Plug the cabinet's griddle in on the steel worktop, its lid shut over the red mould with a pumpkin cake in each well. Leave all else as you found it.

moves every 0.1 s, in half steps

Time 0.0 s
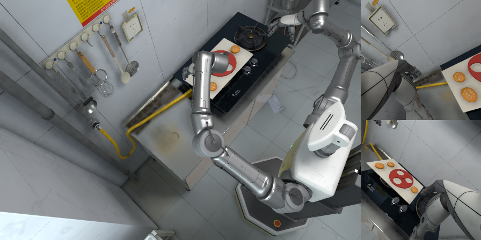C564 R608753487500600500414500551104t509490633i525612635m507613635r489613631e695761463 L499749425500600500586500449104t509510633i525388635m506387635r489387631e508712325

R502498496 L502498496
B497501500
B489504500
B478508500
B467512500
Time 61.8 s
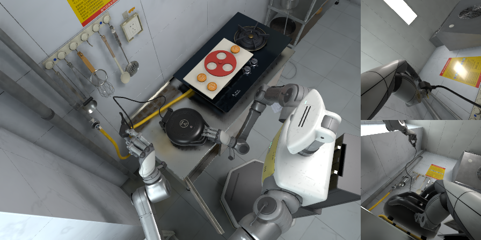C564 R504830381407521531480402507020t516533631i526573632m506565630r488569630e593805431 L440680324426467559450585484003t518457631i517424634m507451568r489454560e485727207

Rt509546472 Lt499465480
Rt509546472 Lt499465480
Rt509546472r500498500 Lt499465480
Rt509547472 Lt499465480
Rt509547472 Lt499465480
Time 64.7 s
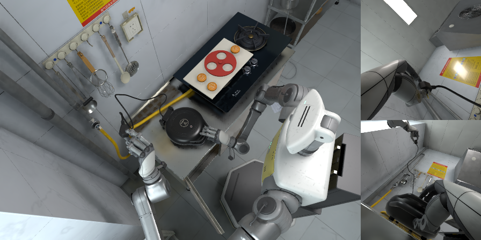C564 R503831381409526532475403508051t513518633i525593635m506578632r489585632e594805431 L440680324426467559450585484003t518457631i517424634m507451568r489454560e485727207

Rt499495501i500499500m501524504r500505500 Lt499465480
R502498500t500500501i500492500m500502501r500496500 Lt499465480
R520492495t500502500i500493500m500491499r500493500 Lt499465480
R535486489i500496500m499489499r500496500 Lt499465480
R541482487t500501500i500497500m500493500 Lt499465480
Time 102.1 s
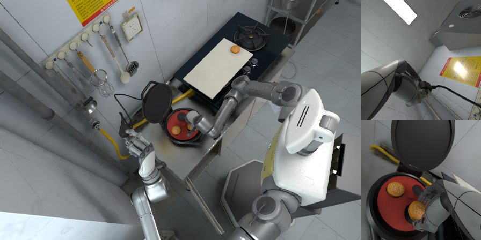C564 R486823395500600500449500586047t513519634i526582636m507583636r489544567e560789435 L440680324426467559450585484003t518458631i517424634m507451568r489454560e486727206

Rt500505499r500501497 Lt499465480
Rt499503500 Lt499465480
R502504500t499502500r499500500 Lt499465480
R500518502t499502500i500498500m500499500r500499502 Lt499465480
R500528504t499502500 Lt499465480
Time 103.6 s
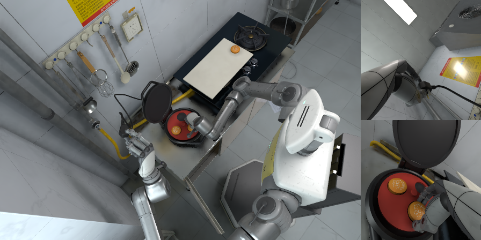C564 R485829396500600500449500586050t513516634i526582636m507583636r489544568e562791435 L440680324426467559450585484003t518458631i517424634m507451568r489454560e486727207

R502488502t500499500i500502500m500502500 Lt499465480
R502464502t500499500i500502500m500502500 Lt499465480
R507442510t499496500i500506500m500505500r500500501e480462528 Lt499465480
R518428529t499493500i500508500m500507500r500500502e475414566 Lt499465480
R530420548500502500500t499492500i500509500m500509500r500499503e486388587 Lt499465480
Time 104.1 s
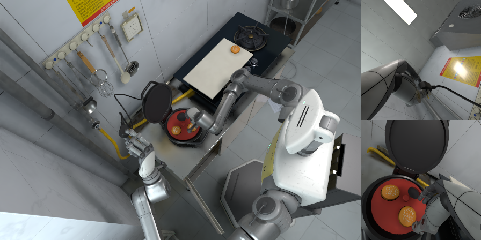C564 R487816400500600500449500586062t512511634i526589636m507589636r489544569e559782442 L440680323426467559450585484003t518458631i517424634m507451568r489454560e486727207

R538416559t499495500e506390582 Lt499465480
R541416565500502498500t500498500e522394577 Lt499465480
R543420571500504498500e533384574 Lt499465480
R544430577e547368573 Lt499465480
R546446585500504498500e567374565 Lt499465480
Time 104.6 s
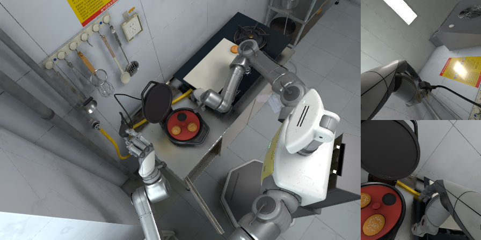C564 R498797418500600500451500587070t512508634i526593636m507594636r489543571e566751463 L440680324426467559450585484003t518458631i517424634m507451568r489454560e486727206

R549462593e586402552 Lt499465480
R551478597500504500500e601436539 Lt499465480
R551490599500504500500e604444529 Lt499465480
R549496599500504500500e602454519 Lt499465480
R547498599e599456511 Lt499465480
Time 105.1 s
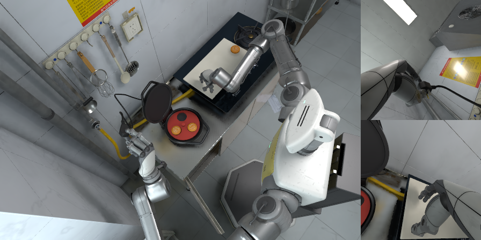C564 R511793445500600499454501589070t512508634i526593636m507594636r489543571e593731473 L440680324426467559450585484003t518458631i517424634m507451568r489454560e486727206

R547498599500504500500 Lt499465480
R549496597 Lt499465480
R551498595502504500500 Lt499465480
R555498592 Lt499465480
R557500590500504502500 Lt499465480
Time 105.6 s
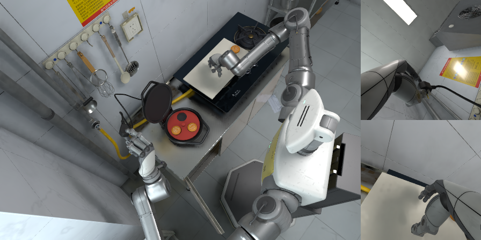C564 R524793472500600500457500590070t512508634i526593636m507594636r489543571e616716472 L440680324426467559450585484003t518458631i517424634m507451568r489454560e485727207

R561500588500504502500 Lt499465480
R564500584502504500500 Lt499465480
R566500581502504500500 Lt499465480
R564500582500504500500 Lt499465480
R564500582500504500500 Lt499465480
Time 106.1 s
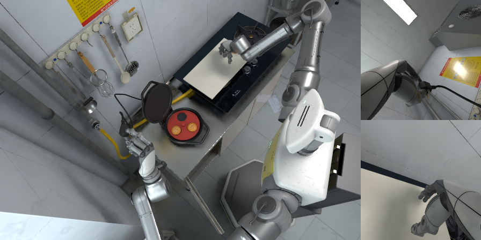C564 R540794495500600499460501592070t512508634i526593636m507594636r489543571e629701467 L440680324426467559450585484003t518458631i517424634m507451568r489454560e485727207

R566500581502504500500 Lt499465480
R566500581502504500500 Lt499465480
R566498581 Lt499465480
R555498566500504500500 Lt499465480
R531498534 Lt499465480
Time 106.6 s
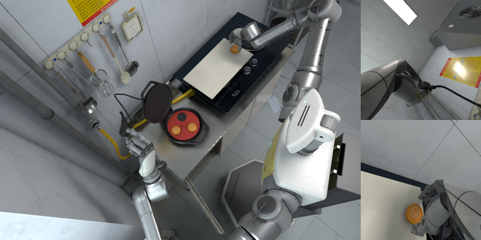C564 R556794516500600499463501593070t512508634i526593636m507594636r489543571e634693462 L441680324426467559450585484003t518458631i517424634m507451568r489454560e485727207

R509498509 Lt499465480
R500498498502500500500 Lt499465480
Lt499465480
R502498496 Lt499465480
Lt499465480
Lt499465480
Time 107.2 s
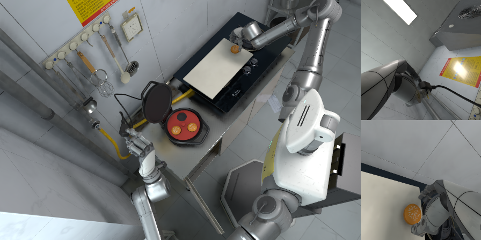C564 R556794516500600500463500593070t512508634i526593636m507594636r489543571e634693462 L440680324426467559450585484003t518458631i517424634m507451568r489454560e485727207

R502498496 Lt499465480
Lt499465480
Lt499465480
Lt499465480
Lt499465480
Rt500501500i500501500m500499500 Lt499465480
R502508496t501504500i500498500m500495500 Lt499465480
R502522496t501507500i500494500m500492500 Lt499465480
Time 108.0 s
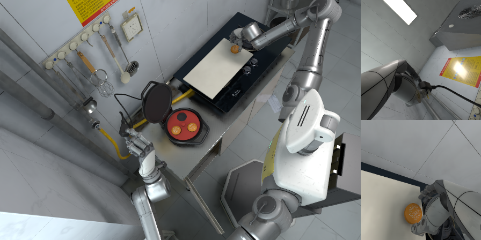C564 R556796515501600500463500593066t512510634i526593636m507591636r489543571e634694463 L440680324426467559450585484003t518458631i517424634m507451568r489454560e485727207

R502532496t502510500i500491500m500490500 Lt499465480
R500532496t501504500i500491500m500494500 Lt499465480
R500520496t501503500i500496500m500496500 Lt499465480
Rt500499500 Lt499465480
Rt500506499i500498499m500497499r500501499 Lt499465480
Rt500507499m500496499r500500497 Lt499465480
